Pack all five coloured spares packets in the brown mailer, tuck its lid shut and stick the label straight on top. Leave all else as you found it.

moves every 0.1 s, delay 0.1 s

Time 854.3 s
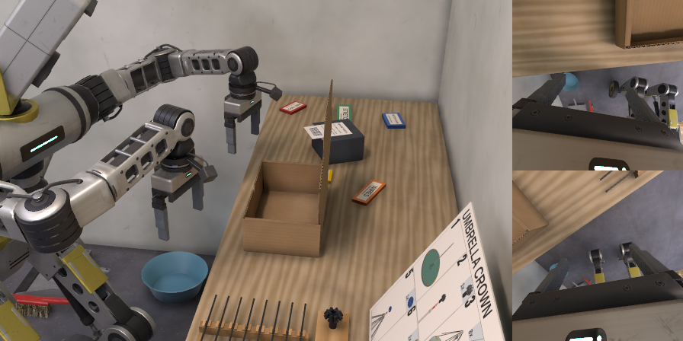C530 R461683521500600500452500412110e416644467 L491690622500600500452500412110e438654667

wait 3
L500500499500501500500
L500500498500502500500
L500500498500503500500
L501500498500503500500
L501500497499504500500
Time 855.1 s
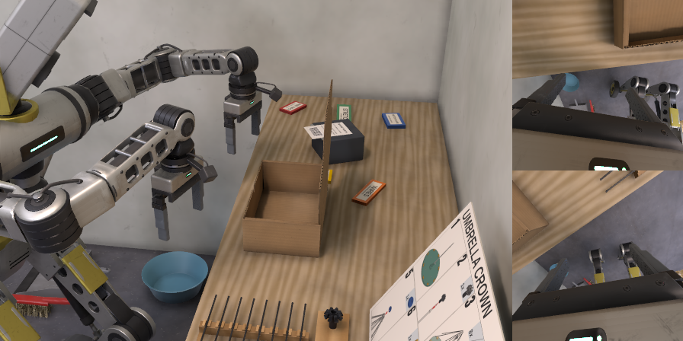C530 R461683521500600500452500412110e416644467 L491690622500600500450500414110e438654667

L500500496499505500500e502503498
L500500496500506500500e502505498
L501500495500506500500e504501498
L501500495500506500500e504499497
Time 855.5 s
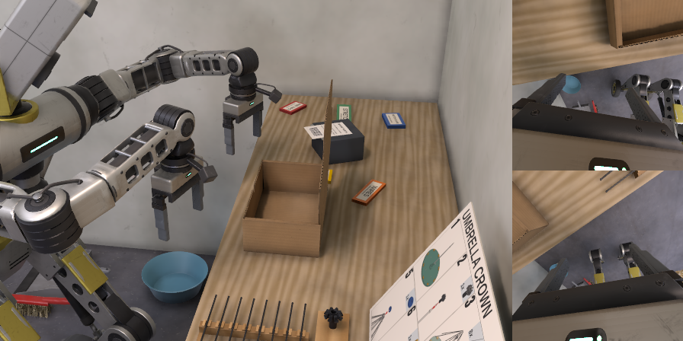C530 R461683521500600500452500412110e416644467 L491690620500600499444499417110e439655666

L501500495500507500500e503501498
L501499495500508500500e504499498
L501499495500509500500e504499497
L501499495500509500500e503501498
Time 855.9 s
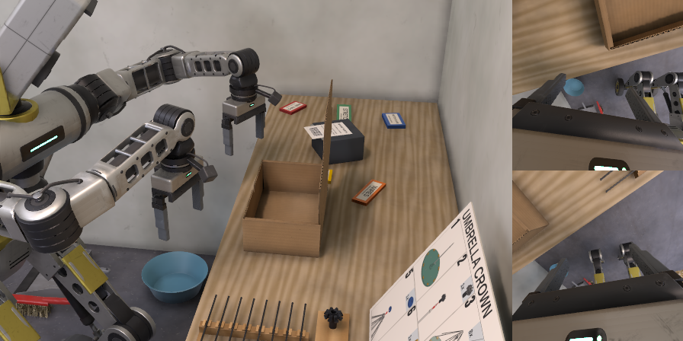C530 R461683521500600500452500412110e416644467 L491690618500600500434499425110e441654665

L502498495500509500500e504501497
L501498495500510500500
L501497495501510499500
L501497496501511499500e503497497
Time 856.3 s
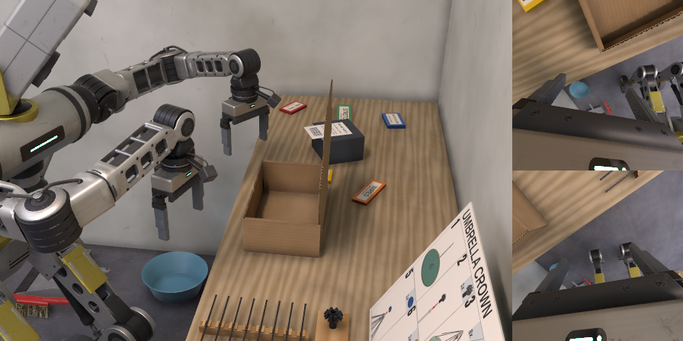C530 R461683521500600500452500412110e416644467 L492689616500600500425500434110e442654664

L502497496501511499500e504498497
Re500500500 L502496497501511500500e504498498
L501496498501511500500e503497498
L501495499501511499500e503496498
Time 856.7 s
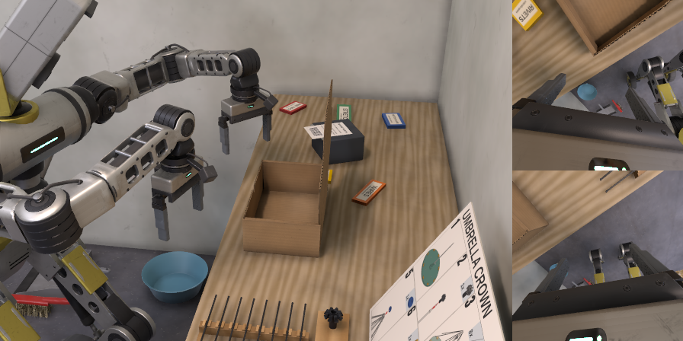C530 R461683521500600500452500412110e416644467 L493688614501600501414501449110e444652663

L501496499502511499500e503496499
L501496500502511499500e502494498
L501494501502511499500e501494500
L501496502502510500500
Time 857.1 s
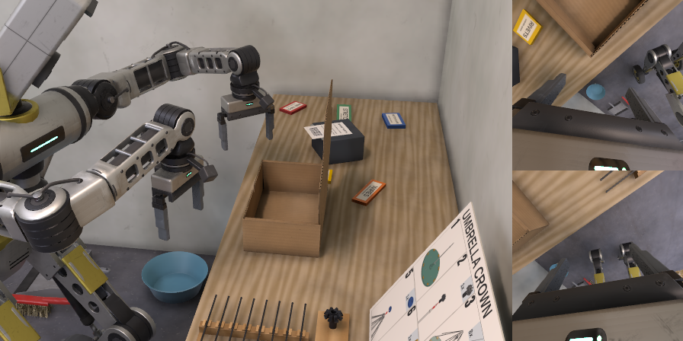C530 R461683521500600500452500412110e416644467 L493686614503600504408504462110e445650663

L501496502501510500500
L500496504502510500500
L500496504502510500500e498501501
L500495505502510500500e496489503
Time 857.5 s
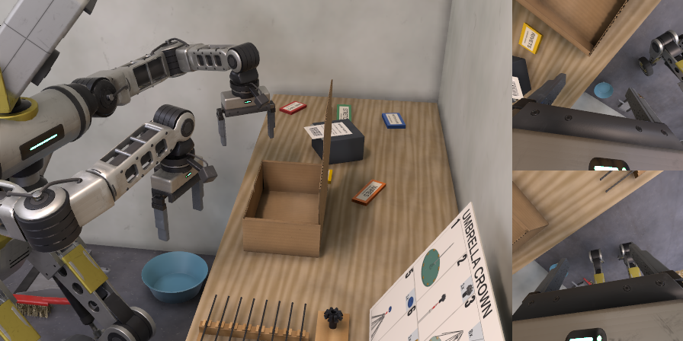C530 R461683521500600500452500412110e416644466 L493684615503600506403504477110e445649663

L500496505501509500500
L500496506501509500500e496494503
L499497506501509500500
L499498506501509500500e497500503
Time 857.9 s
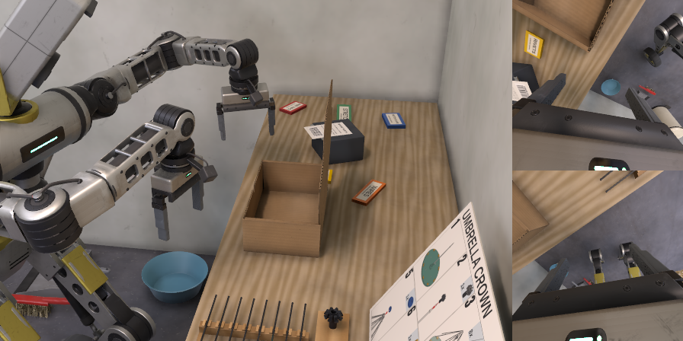C530 R461683521500600500452500412110e416644467 L493682617504600507400505493110e442644665

L498498506501508501500
L499499506500508501500e498503502
L498501506500508501500e497504503
L498500505500508501500e497505503
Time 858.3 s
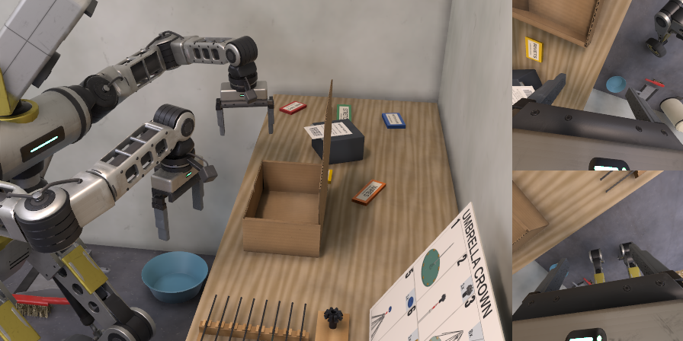C530 R461683521500600500452500412110e416644467 L493682620504600508400504504110e441644665

L498500505500508501500e497503503
L498501505500507501500
L497501504500507501500
L497502503499507501500
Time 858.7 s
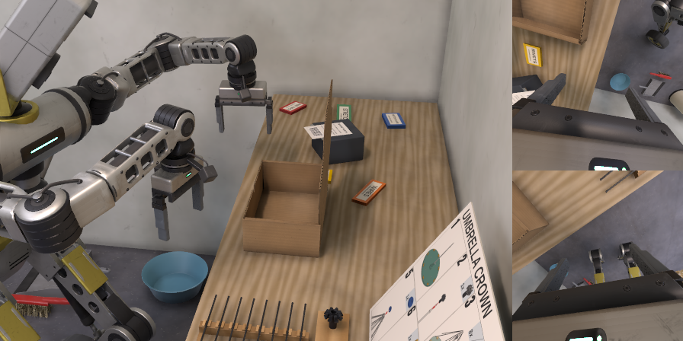C530 R461683521500600500452500412110e416644467 L492682622504600507401502517110e439645667

L498502503499507501500e497502503
L498502502499506501500
L499502501499506501500
L498503501499506501500
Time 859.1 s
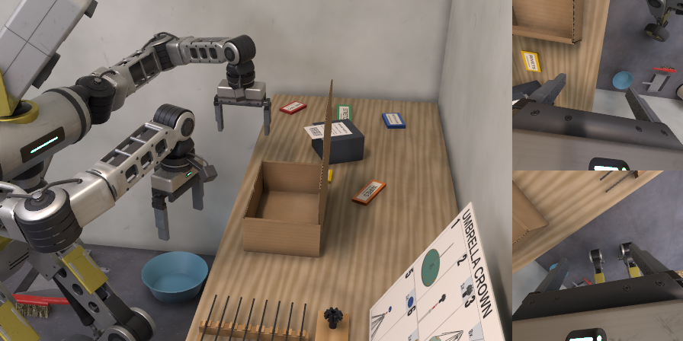C530 R461683521500600500452500412110e416644467 L491683623503600505403501526110e437645667

L498503501498506501500e499504502
L498503500498506501500
L499502499499505501500
L498503500499504501500
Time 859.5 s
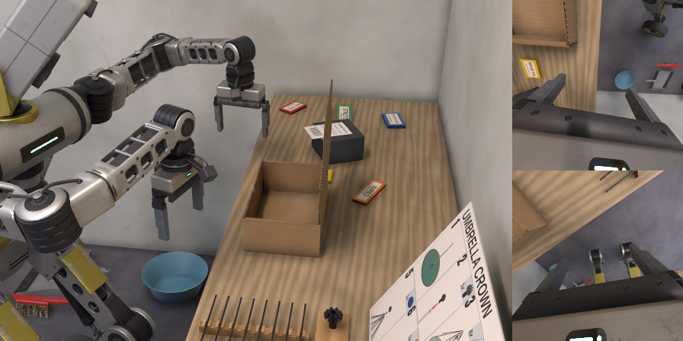C530 R461683521500600500452500412110e416644467 L490684624502600502406501535110e436646668

L499502500499504501500
L499502499499504500500
L500502499499503500500
L500501500499503500500
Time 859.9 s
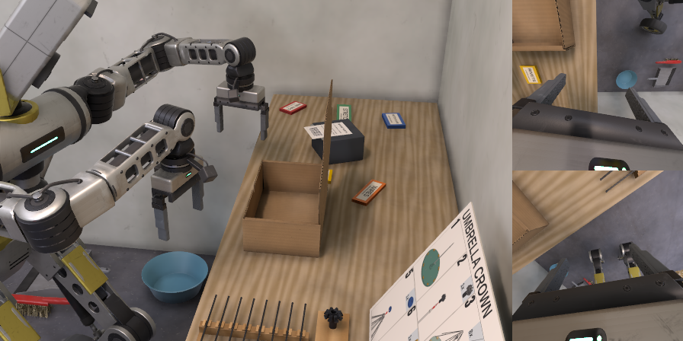C530 R461683521500600500452500412110e416644467 L490685623501600501409500541110e435646668

L500501500499502501500
L499501499500502501500
Le501507500
hold
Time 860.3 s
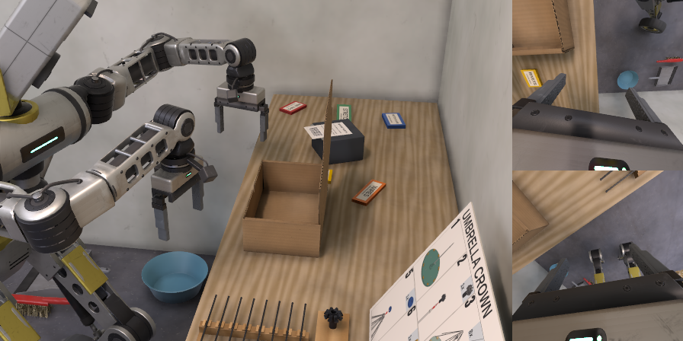C530 R461683521500600500452500412110e416644467 L489686623500600500410500544110e435646668

Le500507500
Le500506500
Le500507500
Le500507500
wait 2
R483500485e487491480
R466500470e474491462
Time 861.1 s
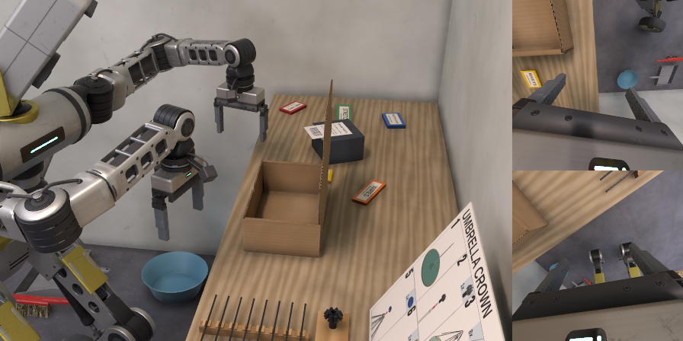C530 R461683521500600500452500412110e416644467 L489686623500600500410500544110e436646668

R458499462e465492455
R458500463e462491459
R458500463e459494462
R458500463e457499466
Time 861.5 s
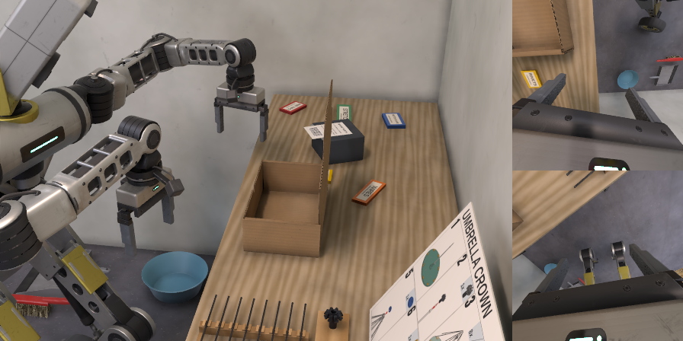C530 R443683505501600500452500412110e398640446 L489686623500600500410500544110e436646668

R458500463
R458500464
R458500463
R458500463
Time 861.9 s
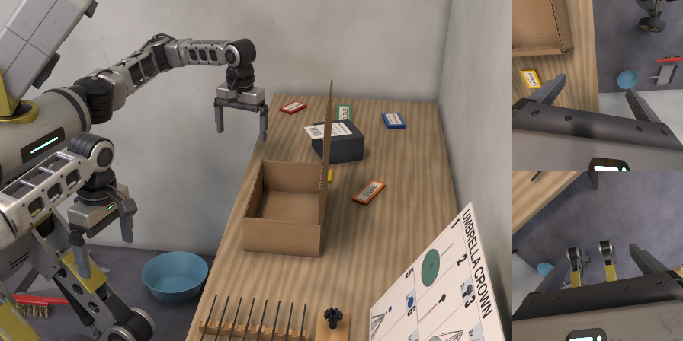C530 R427683491501600500452501412110e383641436 L489686623500600500410500544110e436647668

R458500463
R458500463
R458500463
R461500466
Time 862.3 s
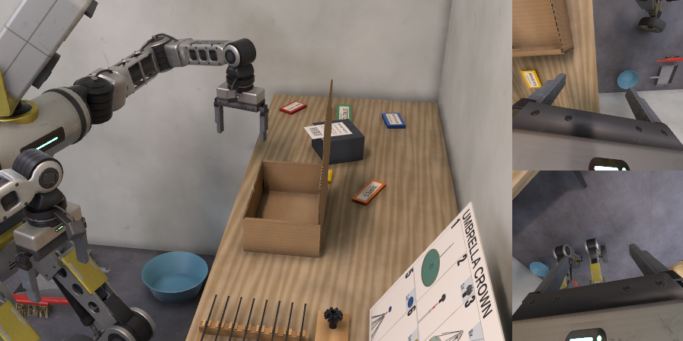C530 R409683476501600500452501412110e357645429 L489686623500600500410500544110e436647668

R475500479
R491500493
hold
hold
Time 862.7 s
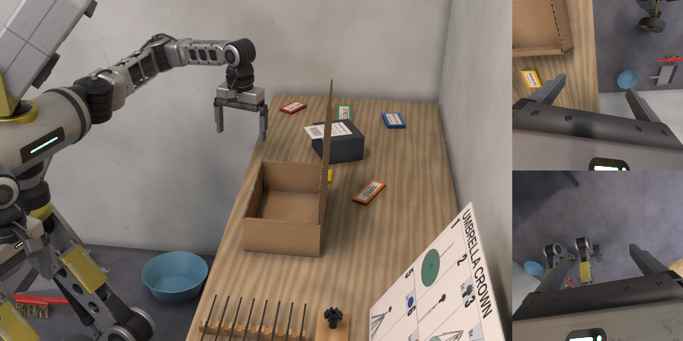C530 R398683467500600500452500412110e339647429 L489686623500600500410500544110e436647668

hold
B500500504
B501500510
B502500518
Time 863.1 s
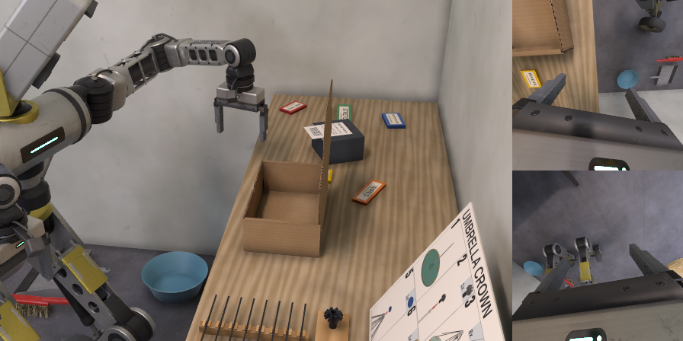C530 R399683467500600500452500412110e340647429 L489686623500600501410500544110e435647668

B503500525
L500500501 B504500532
B505500538
B506500545
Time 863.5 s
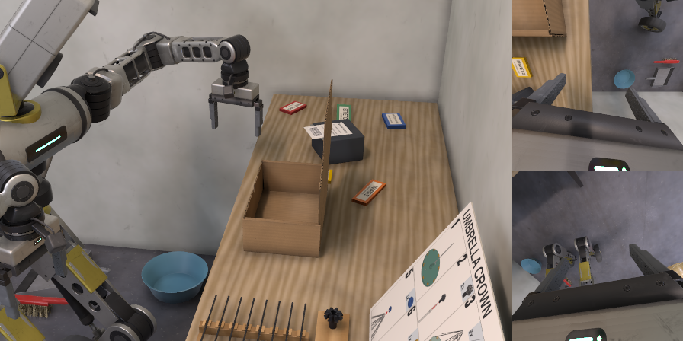C530 R406683469500600500459500409110e350647427 L485686631500600500407500537110e428647672

B506500551
R501500500 B506501557
L499500501 B507501562
B508501567
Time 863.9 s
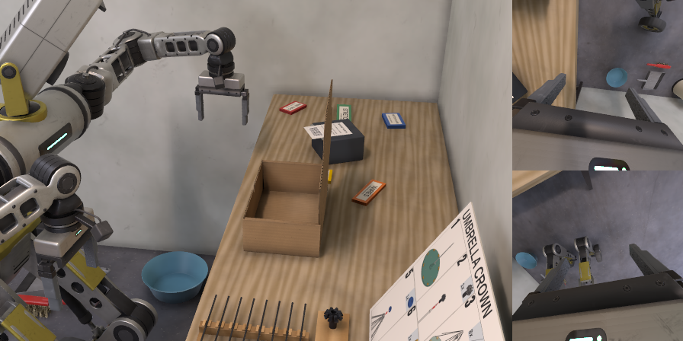C530 R422683474500600500473500404110e372647425 L475686647500600500403500523110e413647679

B509500572
B509500575
B509500578
B509501581
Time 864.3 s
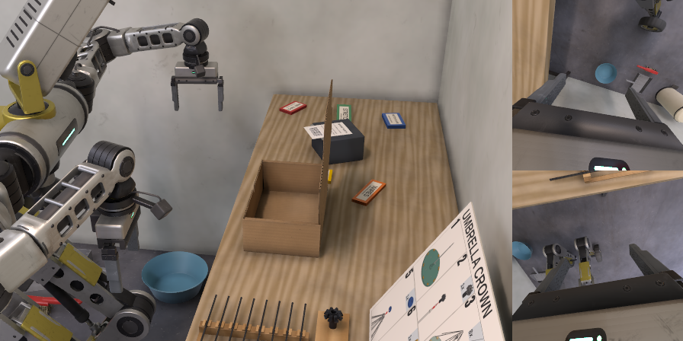C530 R444683488500600500497500400110e412647430 L454686669500600500400500499110e382647685

B510501583
B510501583
B510501584
B510501584
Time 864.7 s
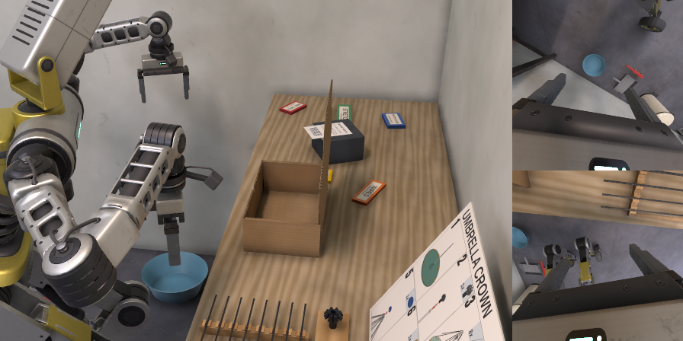C530 R461683506500600500519500402110e439647439 L431686684500600500403500477110e361647685

B510501584
B509501582
B509501580
B509500578
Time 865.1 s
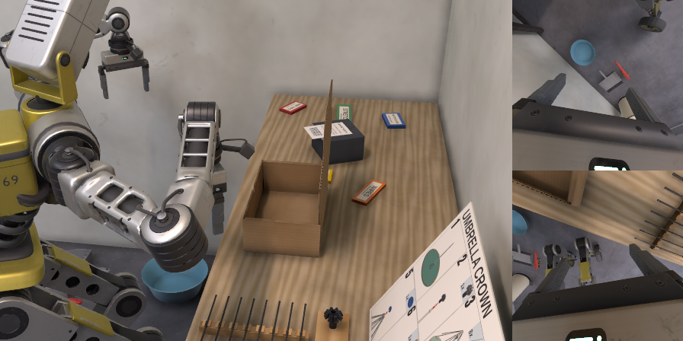C530 R475683529500600500543500410110e470647460 L401686695500600500412500453110e333647678

B509500575
B508500570
B508501566
B507501561
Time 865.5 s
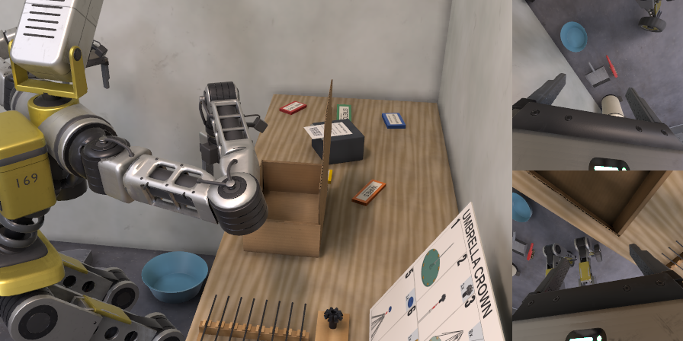C530 R482683553500600500562500422110e493647484 L373686697500600500424500435110e310647665

B507500556
B506500550
L501500500 B505500544
B504500537
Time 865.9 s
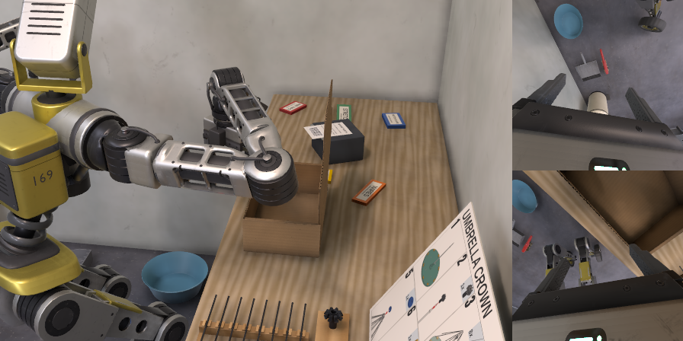C530 R484683571500600500575500433110e506647505 L351686695500600500437500423110e295647653

B504500531
R500500499 B503500524
B502500516
L501500500 B501500509
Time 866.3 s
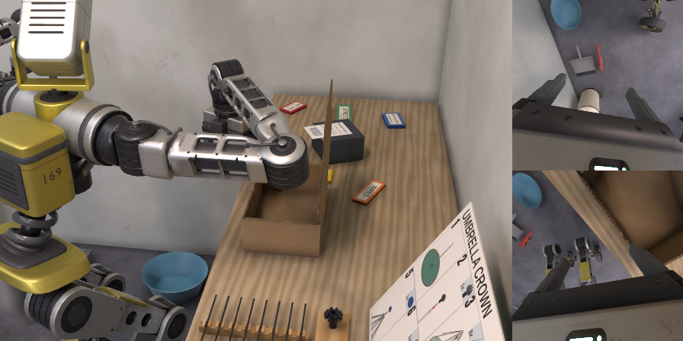C530 R483683582500600500581500441110e512647518 L340686692500600500445500417110e288647645

B501500501
B502500493
B505500484
B508500476
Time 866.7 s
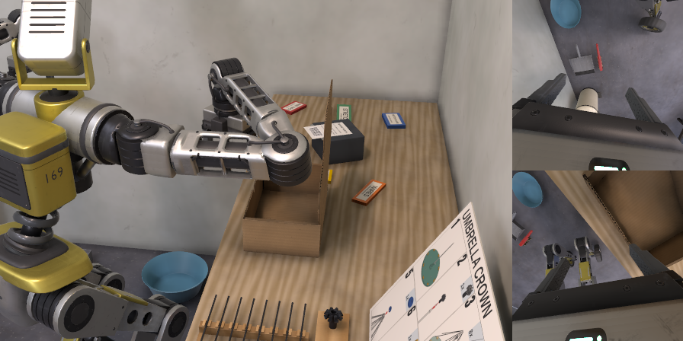C530 R484683582500600500581500441110e513647518 L340686693500600500445500417110e290647647

L501500501 B512500467
R500500499 B514500459
L501500500 B517499452
B519499445
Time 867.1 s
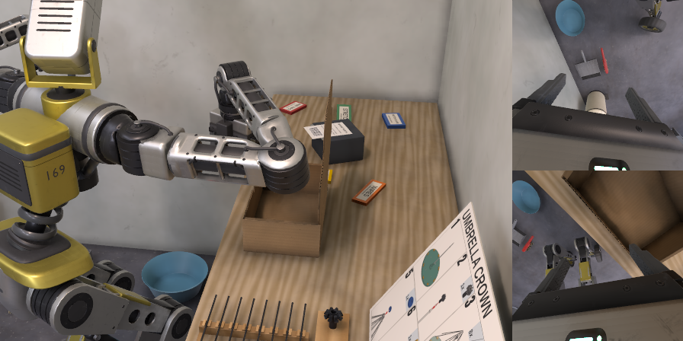C530 R488683577500600500575500434110e511647511 L355686701500600500438500422110e299647658

L501500500 B521499439
B523499433
R500500499 B524498428
L501500500 B526498424
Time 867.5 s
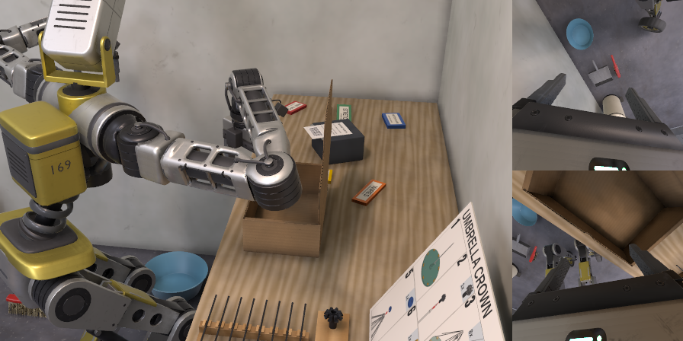C530 R494683566500600500562500422110e505647497 L386686711499600500424500434110e324647680

L501500500500501499500 B527498422
B528498419
L500500500500500500500 B528498418
B528498417
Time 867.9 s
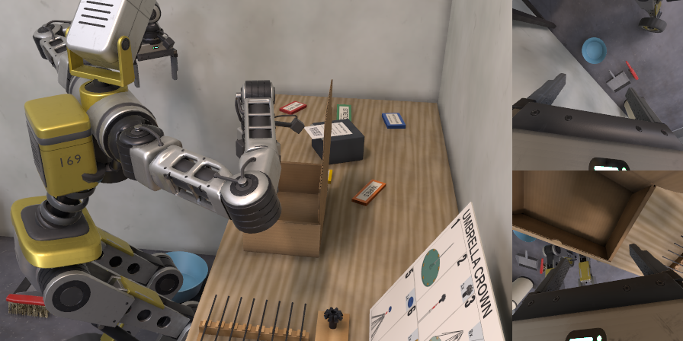C530 R500683550500600500542500409110e494647480 L429686716500600500411500455110e361647700

B528498418
B527498420
B526498423
B525498426
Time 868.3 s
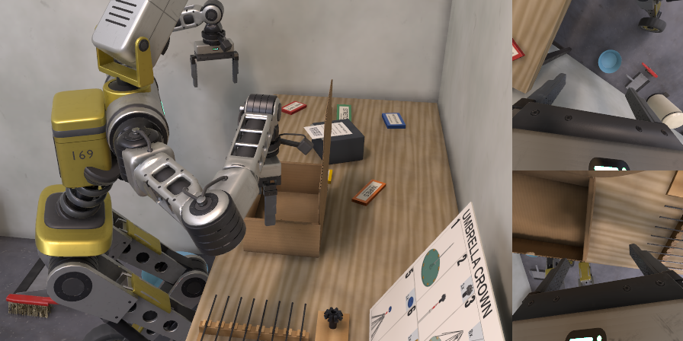C530 R502683532500600500518500402110e479647465 L474686711500600500402500478110e404647712

B524498430
B523499435
L499500500 B520499441
B518499447
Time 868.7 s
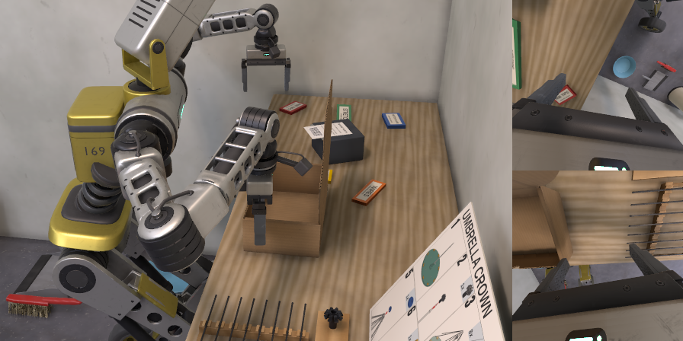C530 R499683516500600500497500400110e463647456 L510686697500600500400500499110e442647713

R500500500 B515499455
B513500462
B510500470
L499500501 B507500479
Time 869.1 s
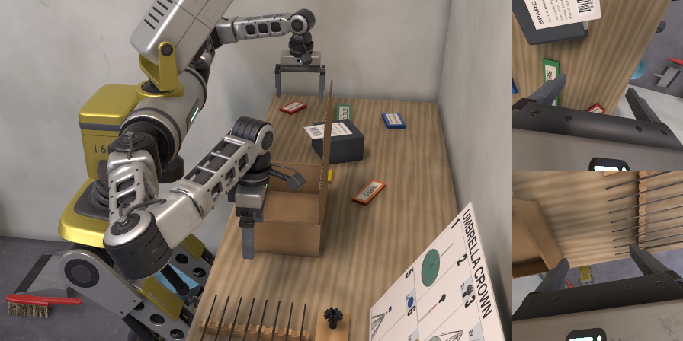C530 R496683506500600500483500401110e452647452 L532686684500600500401500513110e467647709

R500500500 B504500488
R501500501
hold
R500500500
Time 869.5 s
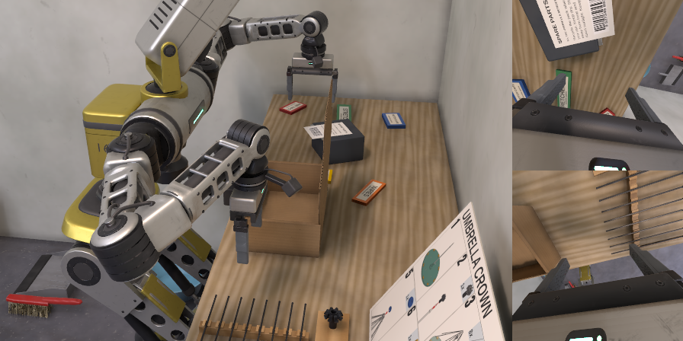C530 R495683504500600500479500402110e449647451 L538686679500600500402500517110e474647708

hold
hold
L513502514500499500492
L527503528500499500484
